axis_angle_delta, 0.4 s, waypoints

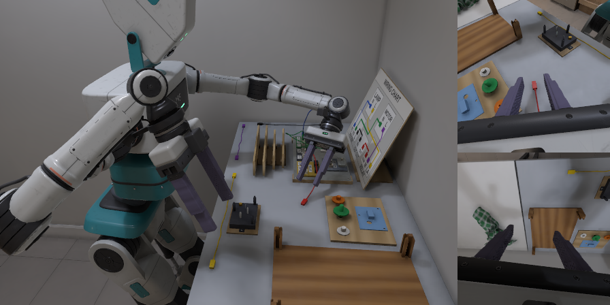R 344 -395 277, 43 -6 -90, 13 99 0, 89. L 525 47 76, -35 -66 -67, -89 46 1, 45. Base. Camera 489 -945 699, -18 86 -47, 98 18 -5

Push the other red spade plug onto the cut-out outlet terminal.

right position: -0.1 -0.1 0.0; rotation: 0.96 -0.02 0.27 0.1
left position: 0.3 -0.4 -1.4; rotation: -0.93 0.36 0.00 2.1
base: 0.0 0.0 0.0
